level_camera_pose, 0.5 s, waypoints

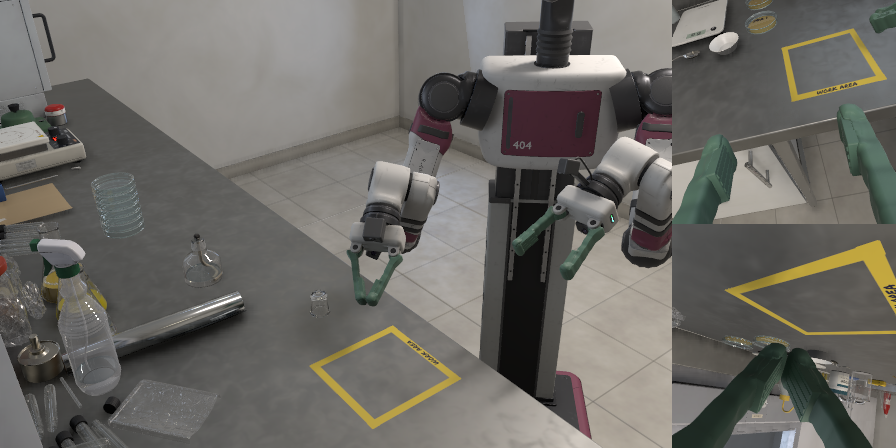R 15 615 890, -22 60 -77, 96 0 -28, 0. L 288 542 872, -72 49 -49, -57 0 82, 76. Camera 1597, -3 47 88, 100 6 0
R504654473478560423596500472000 L572636468428549451443500582076

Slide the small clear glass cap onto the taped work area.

R495654497451560437579500439063
